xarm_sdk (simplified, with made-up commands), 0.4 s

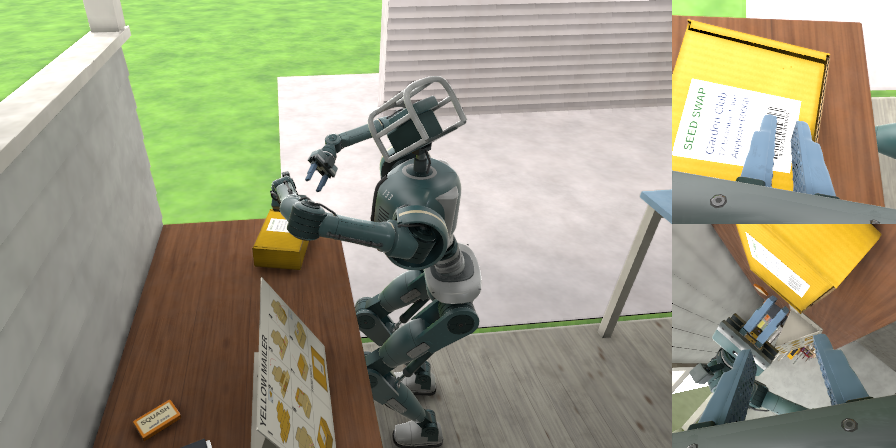R 373 -246 948, 28 90 -34, -60 -11 -79, 50. L 426 -96 905, -5 -55 -83, -100 8 1, 15. Base. Camera 196 1347 1839, 5 -83 -56, -100 -6 0
right.set_servo_cartesian([373.3, -245.6, 948.2, -113.5, 30.4, -29.9])
right.set_gripper_position(386)
left.set_servo_cartesian([426.3, -95.5, 905.2, 179.4, -33.7, -94.2])
left.set_gripper_position(113)
base.move(0.0, 0.0, 0.0)

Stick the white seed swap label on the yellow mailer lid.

right.set_servo_cartesian([373.5, -245.6, 948.1, -113.5, 30.3, -29.9])
left.set_servo_cartesian([430.0, -42.7, 939.6, 179.3, -33.8, -94.0])
left.set_gripper_position(388)
